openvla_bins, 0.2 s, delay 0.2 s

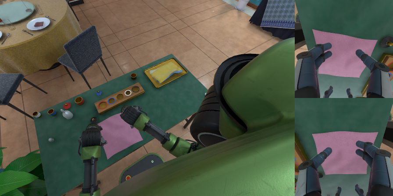R -110 144 852, 0 50 87, 53 74 -43, 60, tips 0 -39 145, 12 38 147, -12 38 147. L -281 236 798, 0 50 87, -53 -74 42, 60, tips 0 39 145, 12 -38 147, -12 -38 146. Base. Head -32 60. Camera 902, 0 -50 -87

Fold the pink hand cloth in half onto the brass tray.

129 128 128 128 128 128 121 128 128 128 128 128 128 128 128 128 129 128 128 128 128 128 121 128 128 128 128 128 128 128 128 128 128 128 128 128 128
